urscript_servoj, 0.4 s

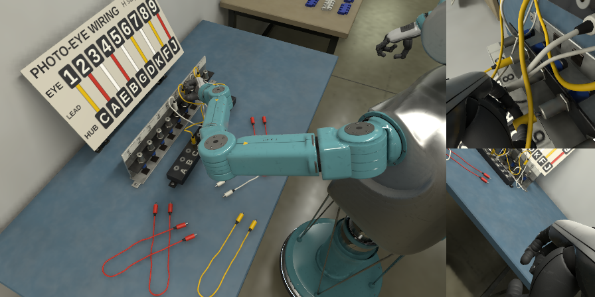R joints 51 90 -48 125 97 -52 -14, 387 -321 192, 0 0 -100, 70 72 0, 14, tips 17 26 106, 17 67 108, 6 44 74. L joints 67 52 -81 86 -3 -43 15, 665 392 132, 59 69 -41, -76 65 1, 2, tips 18 -34 106, 18 -57 108, 7 -46 62. Torso joints 349. Base. Camera -137 666 909, 52 -29 -80, -49 -87 0
servoj([0.8894, 1.5787, -0.8380, 2.1875, 1.6947, -0.8998, -0.2378]) # right
rq_move(218) # right
set_thumb([0.017, 0.026, 0.106]) # right
set_index([0.017, 0.067, 0.108]) # right
set_middle([0.006, 0.044, 0.074]) # right
servoj([1.1751, 0.9073, -1.4148, 1.5062, -0.0519, -0.7522, 0.2642]) # left
rq_move(250) # left
set_thumb([0.018, -0.034, 0.106]) # left
set_index([0.018, -0.057, 0.108]) # left
set_middle([0.007, -0.046, 0.062]) # left
set_torso([0.349])
set_base([0.000, 0.000, 0.0000])

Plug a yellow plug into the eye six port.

servoj([0.8899, 1.5766, -0.8374, 2.1869, 1.6931, -0.9017, -0.2362]) # right
set_middle([0.006, 0.043, 0.073]) # right
servoj([1.1644, 0.9019, -1.4141, 1.4940, -0.0629, -0.7465, 0.2706]) # left
rq_move(255) # left
set_thumb([0.019, -0.046, 0.100]) # left
set_index([0.021, -0.045, 0.101]) # left
set_middle([0.007, -0.045, 0.061]) # left
